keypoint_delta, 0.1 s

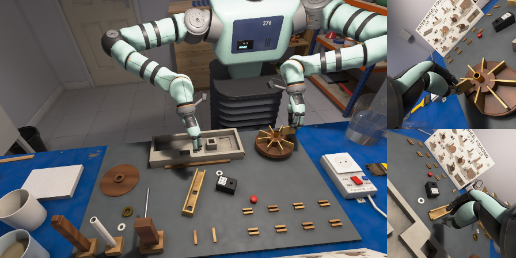R -29 516 504, 0 100 0, 25 0 -97, 16, tips 12 25 105, 17 54 106, 3 53 105. L 326 523 592, -2 100 -5, -12 5 99, 5, tips 13 -30 105, 18 -47 106, 4 -48 105. Base. Camera 650, -5 66 75, 100 7 0

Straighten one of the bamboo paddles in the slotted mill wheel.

R500500500499500504501500495t500500500i500499500m500500500 L500483499499501512502500490t500506499i500493499m500496500 B500500500
